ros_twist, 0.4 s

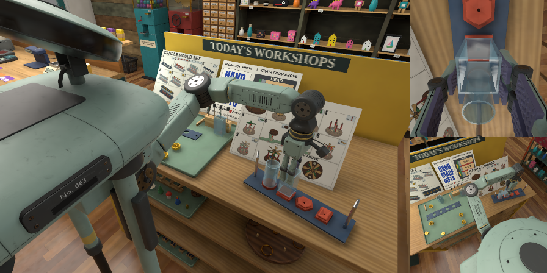R 514 -403 114, 0 0 -100, -96 27 0, 45. Base. Camera -120 -442 652, 72 40 -56, 48 -88 -2

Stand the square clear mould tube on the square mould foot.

twist: {linear: {x: 0.000, y: 0.001, z: -0.019}, angular: {x: 0.00, y: 0.00, z: 0.00}}
gripper: {position: 0.036}
cmd_vel: {linear: {x: 0.000, y: 0.000}, angular: {z: 0.000}}
